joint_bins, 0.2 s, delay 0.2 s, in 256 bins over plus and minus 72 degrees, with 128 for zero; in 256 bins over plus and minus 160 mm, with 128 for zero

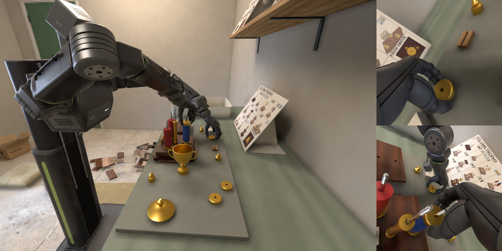R joints 121 23 -122 105 89 -35 42, 513 19 165, -1 1 -100, 71 70 0, 37, tips 13 13 105, 20 63 106, 5 62 106, -8 36 47, -18 35 43. L joints 96 34 -120 77 90 -29 18, 643 154 27, 0 0 -100, -86 51 0, 39, tips 13 -13 105, 20 -64 105, 5 -65 105, -8 -34 56, -18 -33 50. Torso joints 671. Base. Camera 567 -709 440, -6 93 -37, 100 6 0

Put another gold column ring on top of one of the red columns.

128 128 128 128 128 128 128 142 128 125 128 128 132 128 128 132 128 128 128 128 128 128 128 128 128 128 128 128 128 128 116 128 128 128 128 128 128 128 128 128 128 128 128 128 128 128 128 128 128 128
